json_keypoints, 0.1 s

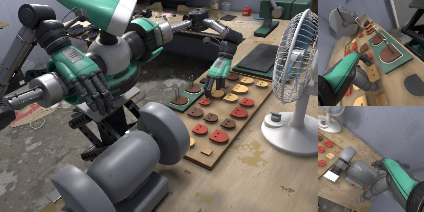R 421 -347 290, -1 0 -100, 100 0 -1, 96, tips 15 -12 123, 21 106 124, 4 106 125, -13 107 122, -28 104 102. L 458 184 33, -1 -2 -100, 0 100 -2, 68, tips 15 -4 125, 24 -87 125, 7 -87 125, -10 -40 66, -22 -39 60. Base. Camera 919 -663 637, -56 61 -57, 78 62 -11
{"right": {"points": [421.6, -347.0, 409.6, 362.7, -347.1, 290.0, 478.7, -347.0, 289.2], "thumb": [15.0, -12.0, 123.1], "index": [21.1, 105.6, 124.2], "middle": [3.9, 106.3, 125.3], "ring": [-12.5, 106.7, 121.6], "little": [-28.1, 104.4, 102.2]}, "left": {"points": [458.3, 185.8, 152.6, 457.5, 227.5, 31.8, 457.9, 139.5, 33.5], "thumb": [15.2, -4.4, 124.5], "index": [23.8, -87.3, 125.4], "middle": [6.6, -87.5, 125.4], "ring": [-9.9, -39.8, 65.9], "little": [-21.5, -38.9, 59.8]}, "base": [0.0, 0.0, 0.000]}

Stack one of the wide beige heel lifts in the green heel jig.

{"right": {"points": [421.5, -347.3, 409.6, 362.7, -347.4, 290.0, 478.7, -347.3, 289.2]}, "left": {"points": [458.2, 185.8, 149.3, 457.5, 223.4, 28.6, 457.9, 143.7, 30.1], "thumb": [15.2, -7.7, 124.5], "index": [23.7, -82.2, 125.4], "middle": [6.6, -82.3, 125.4], "ring": [-9.9, -39.8, 65.8], "little": [-21.3, -38.8, 59.8]}}
